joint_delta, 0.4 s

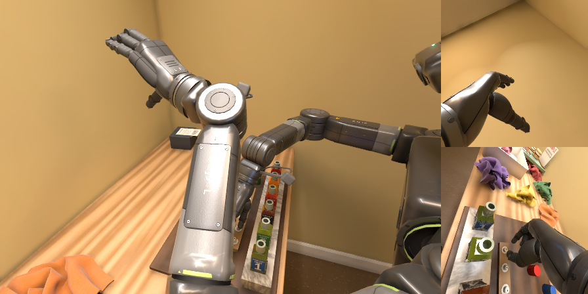R joints 100 3 -86 89 87 -57 2, 433 182 82, 0 -1 -100, 11 99 -1, 10, tips 15 29 124, 16 64 125, 6 44 75, -10 40 65, -21 39 60. L joints 104 58 -54 113 20 -57 60, 604 275 487, 94 0 -34, -34 0 -94, 96, tips 15 12 123, 21 -106 124, 4 -106 125, -13 -107 122, -28 -104 102. Torso joints 171. Camera 199 528 574, 55 -68 -49, -78 -62 -2

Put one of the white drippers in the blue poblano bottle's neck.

R478496496484504508453501t500499500i500501500m500500500r500500500l500501500
